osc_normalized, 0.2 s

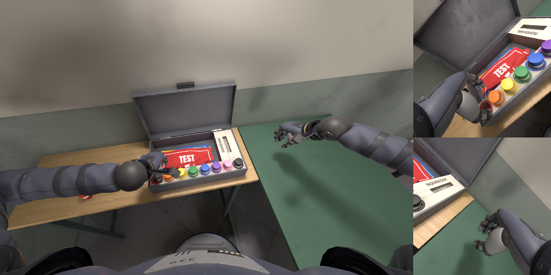R 512 -319 147, 0 0 -100, 93 36 0, 20, tips 15 29 124, 21 65 125, 4 64 125, -13 65 121, -28 66 109. L 388 172 127, 0 0 -100, -100 -2 0, 54, tips 15 -13 124, 24 -81 126, 6 -81 125, -10 -40 66, -21 -39 60. Base. Head 0 52. Camera 126 -1 676, 62 0 -79, 0 -100 0

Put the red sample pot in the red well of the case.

[0.000, 0.000, 0.000, 0.000, 0.000, 0.000, 0.57, 0.000, 0.000, 0.000, 0.000, 0.000, 0.000, 0.000, 0.000, 0.000, 0.000, 0.000, 0.000, 0.000, 0.000, 0.000, -0.028, 0.169, 0.028, 0.001, -0.001, 0.049, -0.13, 0.000, 0.000, 0.000, 0.000, 0.000, 0.000, 0.000, 0.000, 0.000, 0.000, 0.000, 0.000, 0.000, 0.000, 0.000, 0.000, 0.000, 0.000, 0.000, 0.000]
